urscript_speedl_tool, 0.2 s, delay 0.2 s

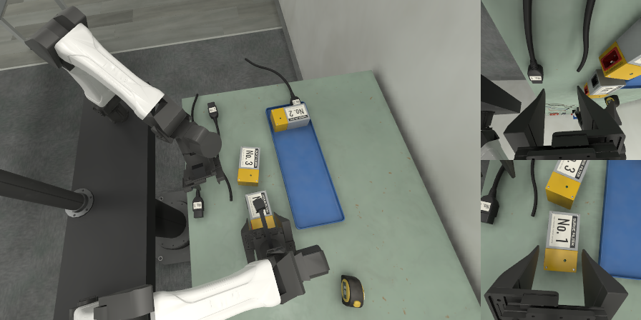R 25 642 75, -11 87 48, 98 0 22, 75. L -128 644 178, 20 78 -59, 95 0 32, 56. Camera 723, -5 93 36, 100 5 0

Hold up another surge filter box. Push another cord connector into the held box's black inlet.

speedl(in_tool([0.000, 0.000, 0.000, 0.00, 0.00, 0.00]), a=5) # right
rq_move(2) # right
speedl(in_tool([-0.023, -0.065, 0.058, 0.19, -0.02, 0.25]), a=5) # left
rq_move(65) # left
